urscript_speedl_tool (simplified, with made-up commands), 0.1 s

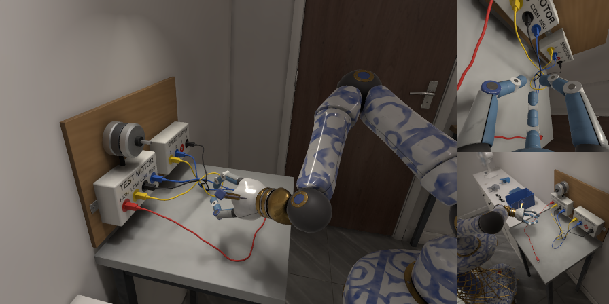R -14 380 555, -62 35 70, 52 -47 71, 25, tips 0 -20 146, 18 10 147, -18 11 147. Camera 505, 1 43 90, 100 -2 0

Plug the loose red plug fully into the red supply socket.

speedl(in_tool([-0.117, 0.130, -0.009, -0.32, -0.52, 0.23]), a=5)
rq_move(209)
set_thumb([0.000, 0.000, 0.000])
set_index([0.000, 0.000, 0.000])
set_middle([0.000, 0.000, 0.000])
